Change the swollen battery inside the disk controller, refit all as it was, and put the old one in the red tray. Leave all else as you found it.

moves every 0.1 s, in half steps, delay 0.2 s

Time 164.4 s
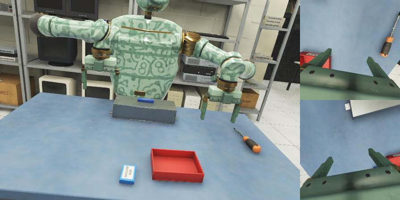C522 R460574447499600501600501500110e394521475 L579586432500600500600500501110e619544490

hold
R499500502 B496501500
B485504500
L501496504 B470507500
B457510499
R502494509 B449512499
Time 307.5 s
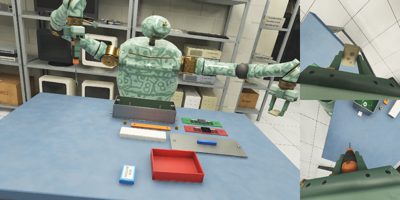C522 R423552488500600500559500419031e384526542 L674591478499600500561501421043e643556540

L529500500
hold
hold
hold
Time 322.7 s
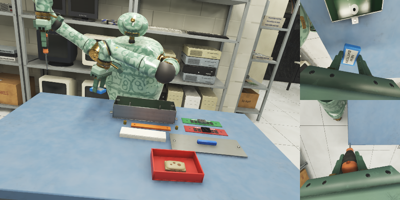C522 R376552523500600500527500404031e358526587 L454592494481598508465500406043e532553468

B499504512
B498508526
B496513543
B495516557
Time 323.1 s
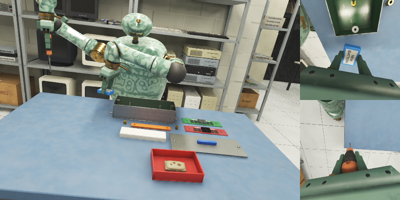C522 R380552519501600500531499405031e361526580 L459592493481598507468500405043e541552470

B494518563
B494519564
B494518560
B495515551
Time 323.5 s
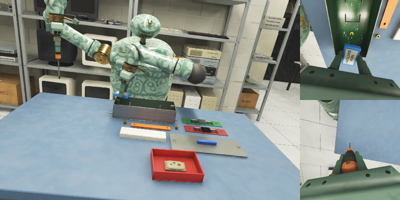C522 R403552500500600500547500412031e374526555 L485592488480598503486500401043e571552481

B497511539
B498506522
hold
hold
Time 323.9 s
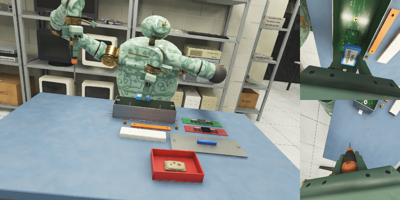C522 R424551488500600500559500419031e385526541 L507592488479598500500500400043e590553491

hold
hold
hold
hold
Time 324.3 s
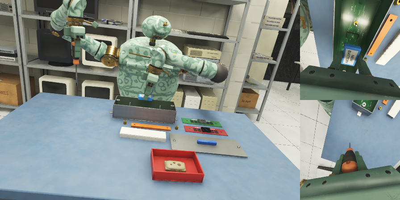C522 R424552487500600500559500419031e385526541 L507592488479598500500500400043e589552491

hold
L501520502
L503544503
L503560503
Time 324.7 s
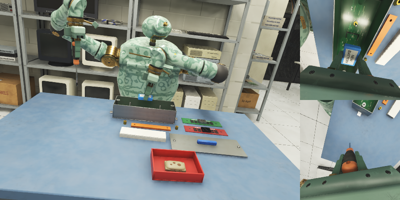C522 R424552487500600500559500419031e385526541 L507593488479598500500500400043e589554491

L501566504
L501552504499498502500
L501532502
L502514501
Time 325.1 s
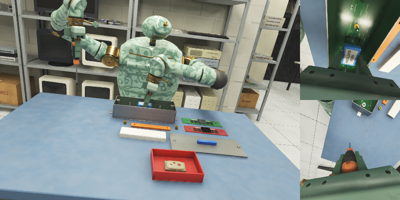C522 R424552487500600500559500419031e385526541 L508607488479598500501500400043e591563491

hold
hold
hold
hold
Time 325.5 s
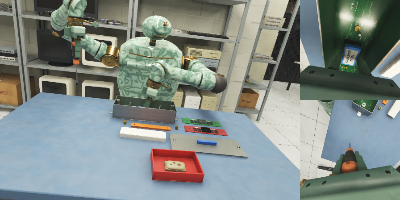C522 R424552487500600500559500419031e385526541 L508609488479598500501500400043e591565491

L499500502
L499504502
L500508500
L500508500
L499510502
L501510502
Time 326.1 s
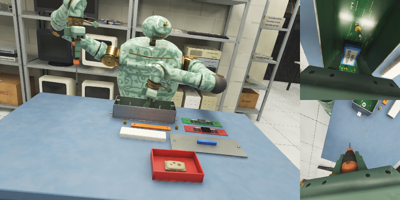C522 R424552487500600500559500419031e385526541 L508611488479598500501500400043e591566491

L502510501
L500508500
hold
L499500502
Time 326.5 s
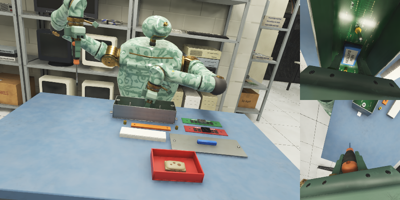C522 R424552487500600500559500419031e385526541 L508613488479598500501500400043e591568491

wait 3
L499502502
L499504502
L499508502
L499512502
L499514502
L499516502500500500500
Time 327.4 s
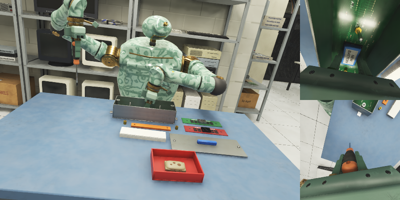C522 R424552488500600500559500419031e385526541 L508614488479598499501499400043e591568491

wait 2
L499508502
L499502502500500500521
L499500502
hold
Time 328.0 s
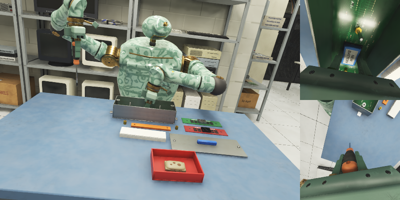C522 R424552487500600500559500419031e385526541 L508614488479598499501499400064e591568491

hold
L500496500
L500482500
L500462500e494478498
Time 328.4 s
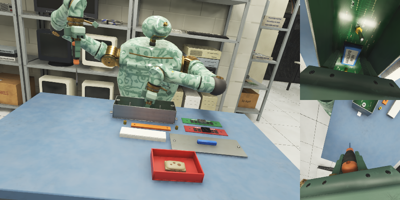C522 R424552487500600500559500419031e385526541 L508613488479598499501499400064e591568491

L501438502e494460498
L503422497501500498482e496442499
L507424477500500494500
L513438456501500490500
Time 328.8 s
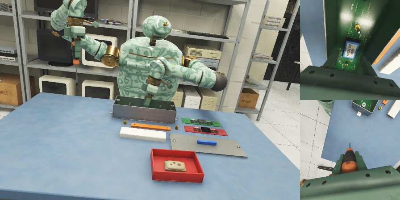C522 R424552488500600500559500419031e385526541 L508601488479598499501499400064e591559491

L520470433500500485500
L527500418501500484500
L527514416501502484500
L526518420499502483500
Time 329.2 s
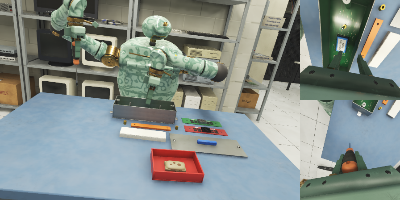C522 R424552488500600500559500419031e385526541 L512594474489599500501500400046e587551491

L520514439498500485500
L514510460498500491500
L508506480497500495500
hold
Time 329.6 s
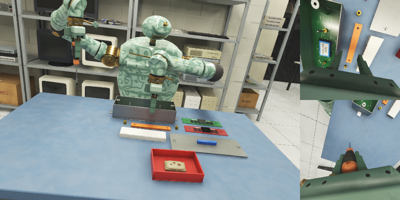C522 R424552487500600500559500419031e385526541 L517597460500600501500501400046e582551490

hold
hold
L500514500
L500534500
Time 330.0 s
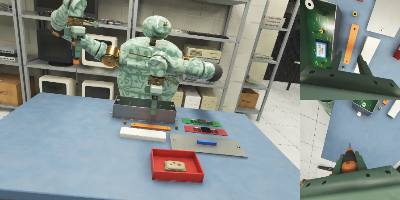C522 R424552487500600500559500419031e385526541 L517597459500600500500500400046e582551490

L502550501
L502560501e505550497
L502556501
L500546500
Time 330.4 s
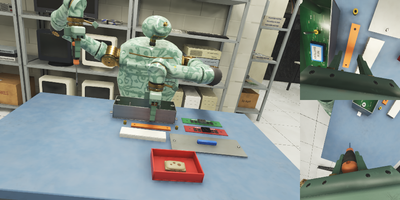C522 R424552487500600500559500419031e385526541 L517609459500600500500500400046e582559489

L499536502
L499528502
L501516502
L502504501
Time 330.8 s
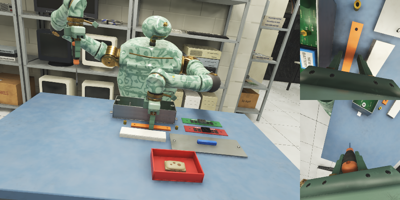C522 R424552487500600500559500419031e385526541 L517616459500600500500500400046e582565489

hold
L499498502500500500476
hold
hold
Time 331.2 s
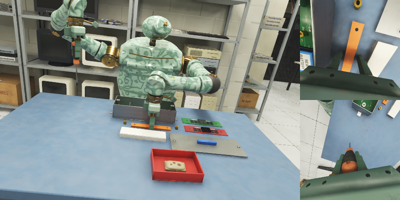C522 R424552487500600500559500419031e385526541 L517617459500600500500500400042e583566489

hold
hold
L500498500500500500494
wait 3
L499480502
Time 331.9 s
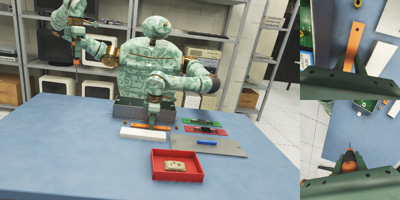C522 R424552487500600500559500419031e385526541 L517617459500600500500500400027e583566489

L499458502
L500432500
L501414502
L497410516
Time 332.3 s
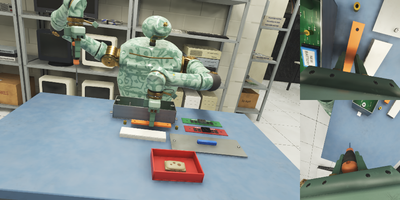C522 R424552487500600500559500419031e385526541 L517608459500600500500500400027e582560489

L490420533
L482450561
L475478584
L472494592
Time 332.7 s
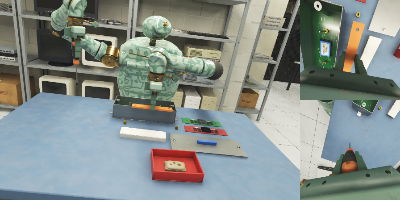C522 R424552487500600500559500419031e385526541 L514592469500600499500499400027e582547490

L473502590e491488502
L478518573e490506497
L484532552
L492536527
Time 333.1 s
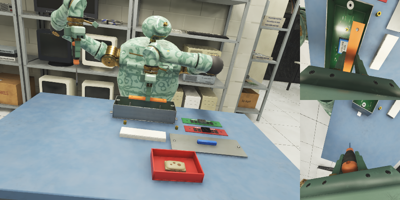C522 R424552488500600500559500419031e385526541 L509594486500600499500499400027e581544491

L497528510
L501514502
hold
hold
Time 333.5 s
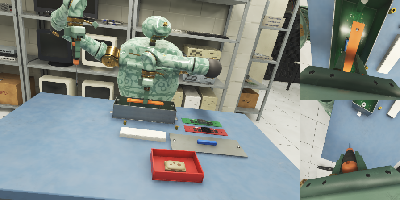C522 R424552487500600500559500419031e385526541 L508599488500600500500500400027e580548490

L499498502
hold
L500500500
L500502500
L502506501
L501508502
L499510502
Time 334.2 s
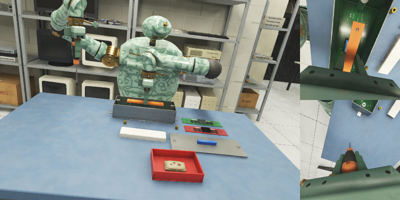C522 R424552487500600500559500419031e385526541 L508599488500600500500500400027e580548490

L499510502
L500508500
L502508501
L502510501
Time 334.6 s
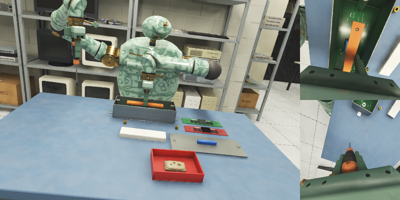C522 R424552487500600500559500419031e385526541 L508602488500600500500500400027e580550490

L499510502
L499508502
L500508500
L502510501
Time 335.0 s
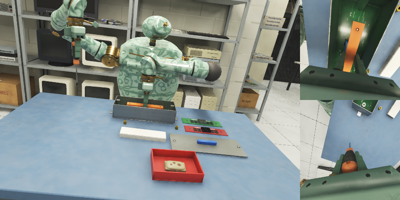C522 R424552487500600500559500419031e385526541 L508604488500600500500500400027e580551489

L502510501
L499508502
L499508502
L499508502
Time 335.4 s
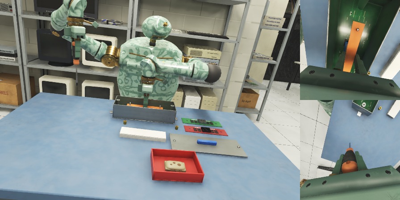C522 R424552487500600500559500419031e385526541 L508606488500600500500500400027e580553489

L500508500
L499510502
L499510502
L502508501
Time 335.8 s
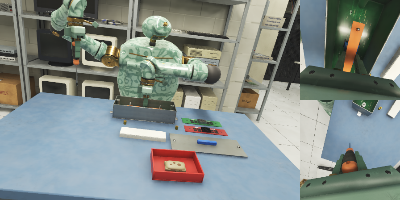C522 R424552487500600500559500419031e385526541 L508608488500600500500500400027e580555489

L502508501
hold
hold
hold
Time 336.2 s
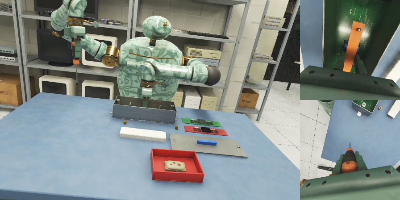C522 R424552487500600500559500419031e385526541 L508611488500600500500500400027e580556489

L499500502500498500519
hold
hold
hold
L500488500
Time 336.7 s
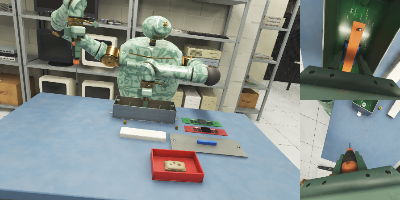C522 R424552487500600500559500419031e385526541 L508611488500600500501500400046e580556489

L502466501500502500500
L504442501
L510420501e510448509
L534422500500500500504
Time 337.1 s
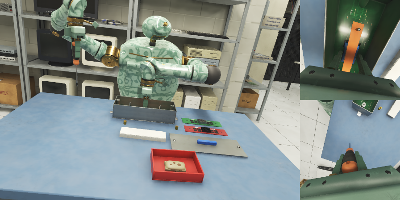C522 R424552487500600500559500419031e385526541 L508604488500600500500500400046e581551489

L568450497
L592478499
L601496499
L601506497
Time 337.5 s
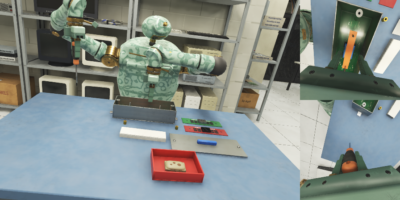C522 R424552488500600500559500419031e385526541 L519592488500600499500499400050e593544494

L603510498e592526540
L605510498
L605508498
L603508498
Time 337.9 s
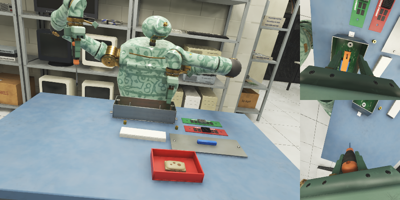C522 R424552487500600500559500419031e385526541 L544594487499600499500499400050e614548503

L603510498501498498500
L603510498
L601508499
L588506499
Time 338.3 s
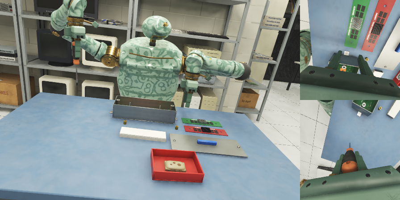C522 R424552487500600500559500419031e385526541 L564595486500600500501500400050e631553517

L565506499
L540504499
L516502501
hold
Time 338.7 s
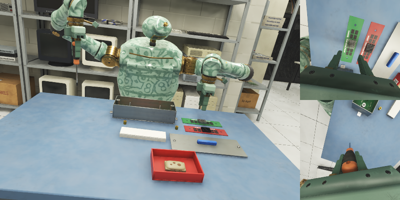C522 R424552488500600500559500419031e385526541 L581596486500600500501500400050e638556528

hold
hold
L500514500
L500532500
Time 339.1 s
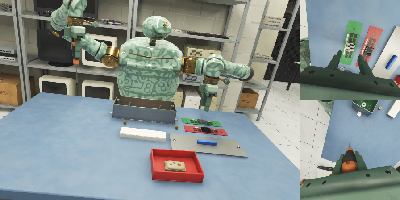C522 R424552487500600500559500419031e385526541 L582597485500600500501500400050e638556528

L502548501
L502558499500502500500
L502554501
L500544500
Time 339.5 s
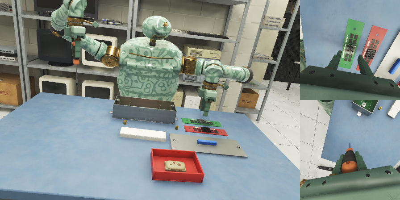C522 R424552487500600500559500419031e385526541 L582607485500600500500500400050e639561528

L500536500499500502500
L500530500
L499516502
hold
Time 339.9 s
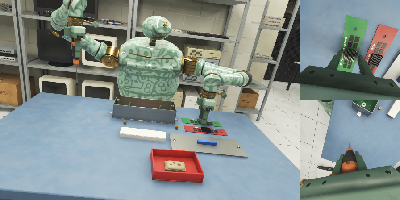C522 R424552487500600500559500419031e385526541 L582616485500600500500500400050e639565529

hold
L502500501500500500476
hold
hold
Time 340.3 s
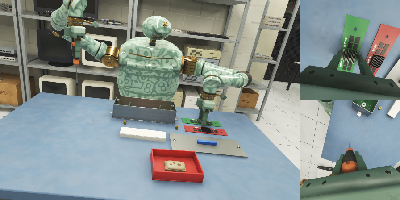C522 R424552488500600500559500419031e385526541 L582616485500600500500500400043e639565529

hold
L499500502
L499500502500500500493
L500500500500500500504
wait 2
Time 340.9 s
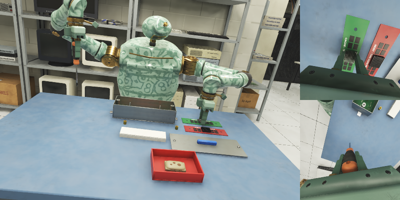C522 R424552488500600500559500419031e385526541 L582616485500600500500500400031e639565529

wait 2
L499476502
L499450502
L500422500
L496404501
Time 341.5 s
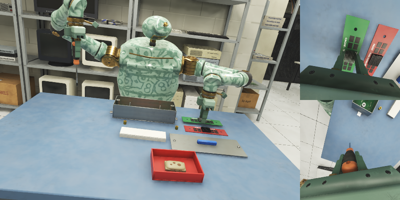C522 R424552487500600500559500419031e385526541 L582611485500600500500500400031e639563529

L472410502
L445428502
L418458502
L401486504
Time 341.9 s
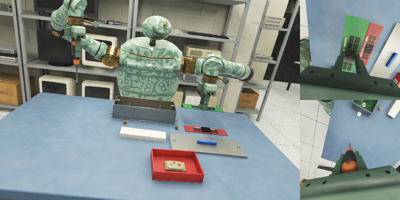C522 R424552488500600500559500419031e385526541 L576592485500600500500500400031e635553523

L394498504
L392500505
L390500505
L391500503
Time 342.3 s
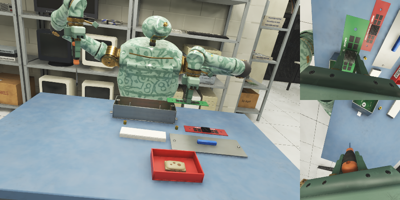C522 R424552487500600500559500419031e385526541 L550590486501600500500500400031e621547508

L393500503e408494445
L392500505
L390500505
L394502504499498502500
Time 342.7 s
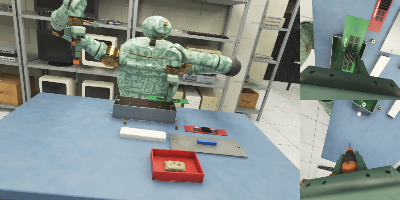C522 R424552487500600500559500419031e385526541 L529590487501600500500500400031e600544496

L410516502
L430530502499500502500
L462534501
L487530500
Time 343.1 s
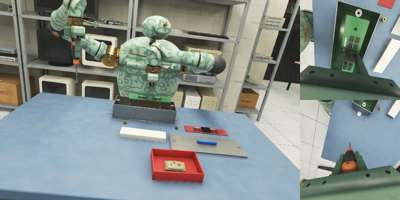C522 R424552487500600500559500419031e385526541 L510594487501600500501500400031e581544491

L499518502
L502504501
hold
hold
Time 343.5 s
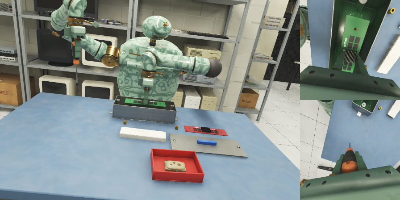C522 R424552487500600500559500419031e385526541 L508598487500600500501500400031e580547490

hold
L502500501
L502502501
L499506502
L499508502
L500510500
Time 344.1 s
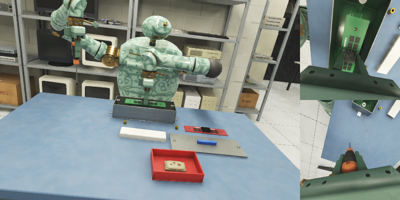C522 R424552487500600500559500419031e385526541 L508599487500600500501500400031e580547490

L502510501
L500498500500500500500
L500494500
hold
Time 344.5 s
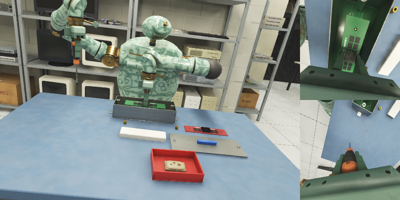C522 R424552487500600500559500419031e385526541 L508600487500600501500501400031e580548490

hold
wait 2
L500496500
L502490501
L502486501
